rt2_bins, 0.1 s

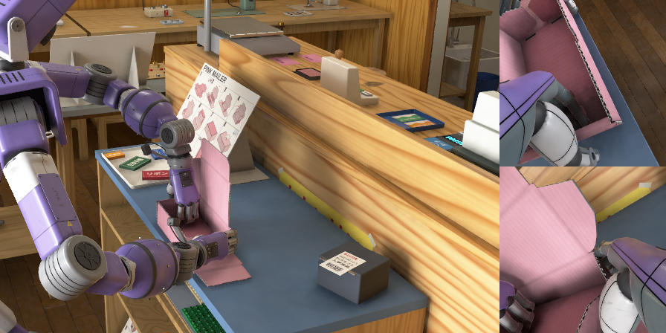R 481 -138 840, 12 93 -34, 99 -13 0, 96, tips -17 -16 112, 22 121 114, 5 115 124, -13 118 118. L 475 48 821, -5 44 -90, -12 89 44, 27, tips 15 -23 124, 21 -63 123, 4 -66 122, -12 -71 120. Base. Camera -124 -1613 1670, 41 83 -37, 90 -43 3

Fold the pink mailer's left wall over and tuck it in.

0 128 128 128 128 128 128 0 128 128 128 128 128 128 128 128 128 128 128 128 128 128 128 128 128 128 121 128 128 128 129 126 128 128 125 128 128 128 128 128 128 128
